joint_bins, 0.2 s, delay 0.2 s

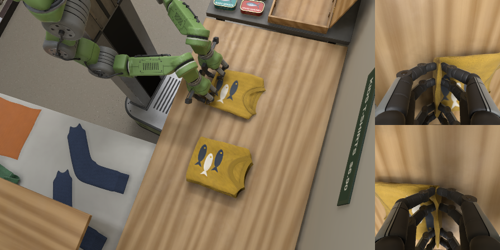R joints -19 -35 49 84 29 -104 -132, 409 -99 826, 23 1 -97, -97 -6 -23, 0, tips 18 -10 144, 18 6 142, -18 8 143, -18 -9 143. L joints -35 -12 18 100 133 117 -2, 402 15 827, 22 1 -97, 97 7 22, 4, tips 18 11 144, 18 -8 142, -18 -9 143, -18 11 143. Torso joints 766. Base. Camera 753 -487 2052, -28 19 -94, 87 46 -17

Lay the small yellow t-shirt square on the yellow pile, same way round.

128 130 129 125 130 124 130 0 128 129 127 128 128 128 128 127 127 128 128 128 129 128 128 128 129 129 127 0 128 128 128 128 128 128 128 128 128 128 128 128 128 128 128 128
